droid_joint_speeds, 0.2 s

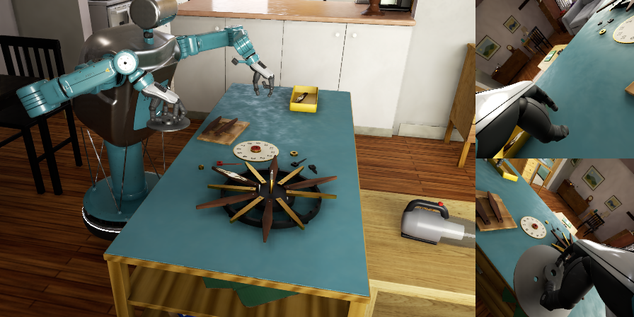R joints 109 86 -61 123 94 -74 13, 519 -342 163, 0 0 -100, 91 42 0, 20, tips 17 22 107, 18 69 108, 6 45 62. L joints 123 65 -92 126 62 -78 68, 582 264 91, 1 1 -100, -100 -6 -1, 21, tips 15 -22 124, 16 -72 125, 6 -43 74. Torso joints 52. Base. Camera 1224 -1287 655, -39 79 -47, 89 45 1

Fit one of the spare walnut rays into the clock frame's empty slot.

[0.00, 0.01, 0.00, 0.00, 0.00, 0.00, 0.00, 0.95, 0.000, 0.000, 0.000, 0.000, 0.000, 0.000, 0.000, 0.000, 0.000, -0.05, -0.61, 0.10, 0.33, -0.09, -0.51, 0.88, 0.78, 0.000, 0.000, 0.000, 0.000, 0.000, 0.000, 0.000, 0.000, 0.000, 0.000, 0.000, 0.000, 0.00]
